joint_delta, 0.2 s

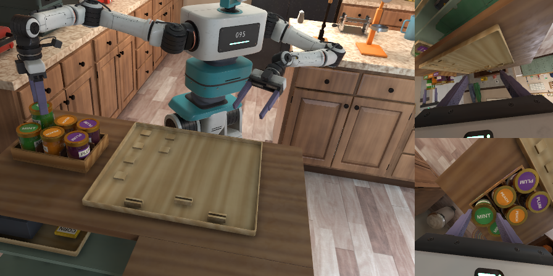R joints 71 132 -75 77 102 -94 39, 33 -734 1043, 0 0 -100, 100 -3 0, 71. L joints 76 31 -86 128 43 -41 41, 385 -132 1045, 30 -83 -47, 94 34 0, 95. Torso joints 388. Base. Camera 1176 -938 1636, -66 52 -54, 58 81 8

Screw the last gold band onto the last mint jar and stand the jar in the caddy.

R514500472509495520503490 L499501500501499500500500 B500500500
